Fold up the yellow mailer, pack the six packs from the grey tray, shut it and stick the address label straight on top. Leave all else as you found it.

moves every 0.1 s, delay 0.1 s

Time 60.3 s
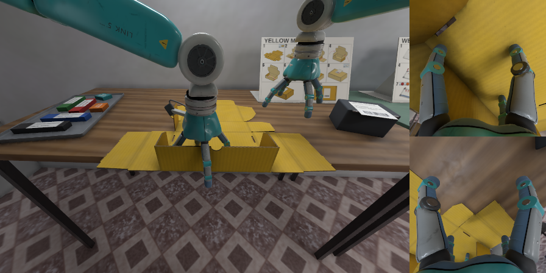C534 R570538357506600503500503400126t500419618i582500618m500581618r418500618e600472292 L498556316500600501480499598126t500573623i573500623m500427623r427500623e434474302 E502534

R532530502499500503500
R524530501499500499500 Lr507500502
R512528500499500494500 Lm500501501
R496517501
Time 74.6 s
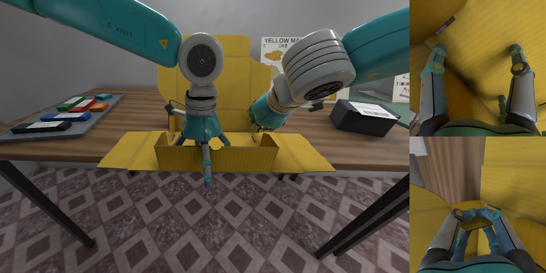C534 R538546340499576565430546446004t500493623i507500623m500510622r492500622e604480289 L498556316500600501481499598126t500573623i573500623m500426623r427500623e434474302 E502534

R500515492 Lm500502500
R500514493i486499491m501489494r510499494
R501511496i486499492m501489495r510499495 Lr505500503
Ri486499491m501489494r510499495
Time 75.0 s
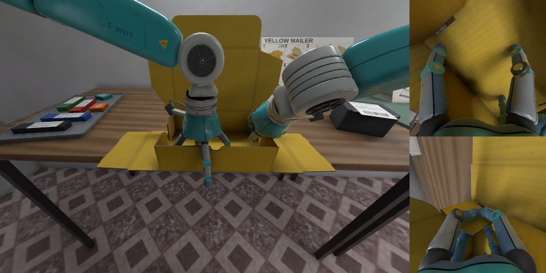C534 R537550336499576565430546445004t500493622i506500623m500510622r492500622e605483289 L498556316500600501481499598126t500573623i573500623m500428623r427500623e434474302 E502534

Ri486499491m501489494r510499495
Ri486499491m501489494r510499495 Li491500502m500499500r505500502
R501504500t500510494i484499489m502487492r512499493
R501505500500500499500t500518488i473499478m501475482r524499484
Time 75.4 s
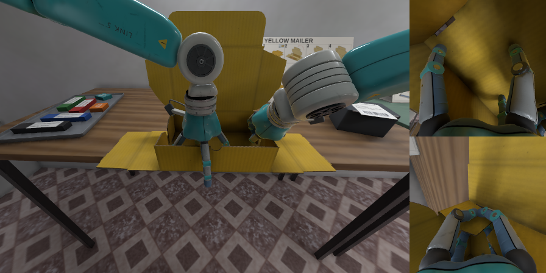C534 R537551336499576565430546445004t500493622i506500623m500510623r492500622e605484289 L498556316500600501481500598126t500573623i573500623m500428623r428500624e434474302 E502534

R501505500502500500500t501526478i463499462m501465467r534499469
R500505499503500500500t501527477i462499459m501464465r535499467 Li491500503r505500501
R500505499503500499500i462499460m501465466r535499468 Li491500504
R500504500502500499500m501465465r535499467
